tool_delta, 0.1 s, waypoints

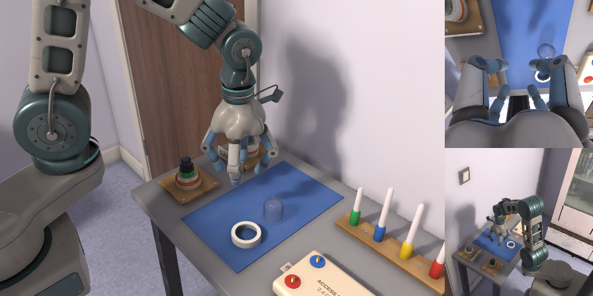R 15 482 636, 0 100 0, -19 0 -98, 62, tips 0 -40 157, 40 0 157, 0 40 157, -40 0 157. Camera 591, -2 56 83, 100 4 0

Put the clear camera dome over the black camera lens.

R544517512500501481499t500500500i500500500m500501500r500500500
